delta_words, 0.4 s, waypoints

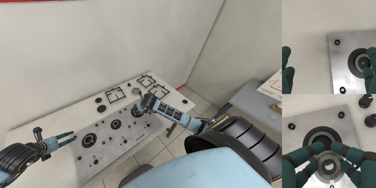R -1 570 394, -18 87 46, 93 0 37, 9, tips 19 -15 128, 19 10 127, -19 26 131, -19 -25 131. L -434 537 147, -24 87 44, 87 0 49, 112, tips 19 66 131, 19 -66 131, -19 -66 131, -19 66 131. Base. Camera 671, 0 74 68, 100 0 0

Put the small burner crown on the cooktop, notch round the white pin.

R left 144 down 11 near 63 cw 20t500501500i500501501m500484496r500516495 L right 0 tipaway 0i500500500m500500500r500500500 B500500500
